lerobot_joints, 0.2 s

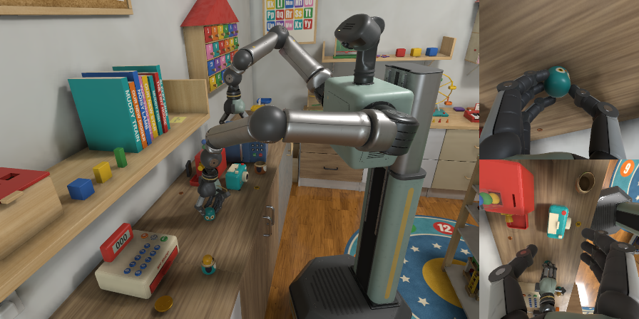R joints 145 38 -133 114 -69 35 -14, 489 -238 1024, 1 1 -100, -99 17 0, 71, tips 0 -45 145, 23 44 146, 0 44 146, -23 44 146. L joints 102 6 -121 77 -57 11 27, 630 16 802, 15 -7 -99, 72 70 6, 36, tips 0 23 143, 23 -24 146, 0 -30 147, -23 -12 143. Torso joints 644. Base. Camera 541 959 1464, -5 -90 -43, -100 8 -6
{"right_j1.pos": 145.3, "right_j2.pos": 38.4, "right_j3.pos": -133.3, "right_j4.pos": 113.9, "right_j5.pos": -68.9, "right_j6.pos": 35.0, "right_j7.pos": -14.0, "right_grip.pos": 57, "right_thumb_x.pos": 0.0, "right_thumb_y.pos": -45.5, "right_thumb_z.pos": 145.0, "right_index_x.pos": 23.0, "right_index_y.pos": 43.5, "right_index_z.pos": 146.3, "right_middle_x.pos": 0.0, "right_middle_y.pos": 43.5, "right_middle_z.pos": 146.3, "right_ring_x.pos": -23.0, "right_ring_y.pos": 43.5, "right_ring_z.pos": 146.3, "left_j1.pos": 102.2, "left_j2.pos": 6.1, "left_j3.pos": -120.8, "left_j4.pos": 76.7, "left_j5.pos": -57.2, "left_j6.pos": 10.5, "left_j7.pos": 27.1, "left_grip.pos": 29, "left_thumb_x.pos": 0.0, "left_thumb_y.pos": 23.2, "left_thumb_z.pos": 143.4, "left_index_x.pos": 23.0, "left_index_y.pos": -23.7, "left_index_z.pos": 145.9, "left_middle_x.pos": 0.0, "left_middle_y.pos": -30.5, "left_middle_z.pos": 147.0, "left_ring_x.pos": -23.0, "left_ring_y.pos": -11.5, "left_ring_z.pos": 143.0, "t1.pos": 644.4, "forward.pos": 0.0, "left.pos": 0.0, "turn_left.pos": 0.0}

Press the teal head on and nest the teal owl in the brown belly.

{"right_j1.pos": 145.3, "right_j2.pos": 38.4, "right_j3.pos": -133.2, "right_j4.pos": 113.9, "right_j5.pos": -68.9, "right_j6.pos": 35.0, "right_j7.pos": -13.9, "right_grip.pos": 57, "right_thumb_x.pos": 0.0, "right_thumb_y.pos": -46.3, "right_thumb_z.pos": 145.1, "right_index_x.pos": 23.0, "right_index_y.pos": 44.4, "right_index_z.pos": 146.3, "right_middle_x.pos": 0.0, "right_middle_y.pos": 44.4, "right_middle_z.pos": 146.3, "right_ring_x.pos": -23.0, "right_ring_y.pos": 44.4, "right_ring_z.pos": 146.3, "left_j1.pos": 104.0, "left_j2.pos": 9.1, "left_j3.pos": -119.0, "left_j4.pos": 79.1, "left_j5.pos": -60.5, "left_j6.pos": 10.5, "left_j7.pos": 32.6, "left_grip.pos": 17, "left_thumb_x.pos": 0.0, "left_thumb_y.pos": 6.2, "left_thumb_z.pos": 137.4, "left_index_x.pos": 23.0, "left_index_y.pos": -12.7, "left_index_z.pos": 142.9, "left_middle_x.pos": 0.0, "left_middle_y.pos": -9.5, "left_middle_z.pos": 141.0, "left_ring_x.pos": -23.0, "left_ring_y.pos": -14.5, "left_ring_z.pos": 144.0, "t1.pos": 644.5, "forward.pos": 0.1, "left.pos": 0.1, "turn_left.pos": 0.0}
